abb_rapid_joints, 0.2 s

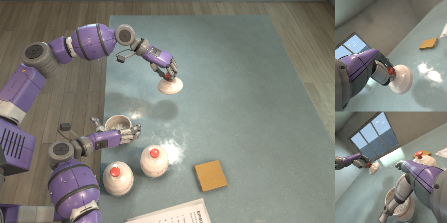R joints 119 -12 -96 106 -160 81 -14, 408 318 148, 22 87 -45, 97 -25 0, 96, tips 15 -36 106, 21 130 107, 4 130 108, -13 131 105. L joints -40 106 75 66 128 -50 -47, 603 484 181, 35 -9 -93, -84 41 -35, 6, tips 15 -38 122, 21 -60 125, 4 -58 125, -12 -55 122. Torso joints 404. Camera 509 -81 862, 10 51 -85, 99 -9 6
T_ROB_R: MoveAbsJ [118.8,-12.1,-95.5,105.6,-160.5,80.7,-14.2], vmax, fine, tool0;
T_ROB_R: g_MoveTo 96.0;
T_ROB_R: Set_thumb [15.1,-36.0,106.5];
T_ROB_R: Set_index [21.1,129.6,107.0];
T_ROB_R: Set_middle [3.8,130.1,108.4];
T_ROB_R: Set_ring [-12.7,130.8,104.9];
T_ROB_L: MoveAbsJ [-40.0,105.6,75.2,66.2,127.7,-49.8,-46.7], vmax, fine, tool0;
T_ROB_L: g_MoveTo 6.1;
T_ROB_L: Set_thumb [15.2,-38.3,121.9];
T_ROB_L: Set_index [21.5,-60.4,124.8];
T_ROB_L: Set_middle [3.6,-58.4,124.8];
T_ROB_L: Set_ring [-12.4,-55.2,121.8];
Set_torso [403.6];

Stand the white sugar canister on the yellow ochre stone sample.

T_ROB_R: MoveAbsJ [118.2,-12.7,-95.9,105.8,-161.1,81.5,-13.8], vmax, fine, tool0;
T_ROB_R: Set_middle [3.8,130.0,108.4];
T_ROB_R: Set_ring [-12.6,131.0,104.8];
T_ROB_L: MoveAbsJ [-39.6,104.6,75.4,64.7,128.5,-51.7,-48.6], vmax, fine, tool0;
T_ROB_L: g_MoveTo 0.0;
T_ROB_L: Set_thumb [19.2,-57.3,113.8];
T_ROB_L: Set_index [20.2,-44.3,118.7];
T_ROB_L: Set_middle [4.4,-51.8,121.7];
T_ROB_L: Set_ring [-12.5,-55.2,121.8];
